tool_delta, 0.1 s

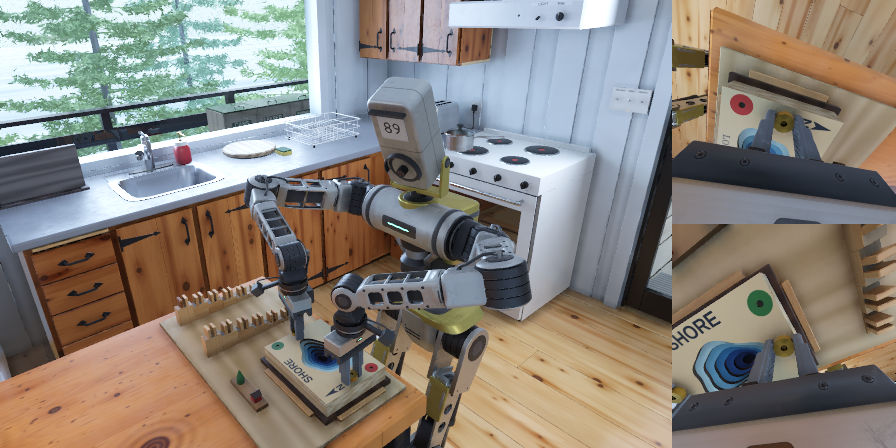R -119 727 956, 0 100 0, -41 0 91, 26. L 11 726 797, 0 100 0, -71 0 -70, 25. Base. Camera 802, -1 42 91, 100 3 0

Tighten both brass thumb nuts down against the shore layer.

R500500500500500546474 L500500500500500546475 B500500500
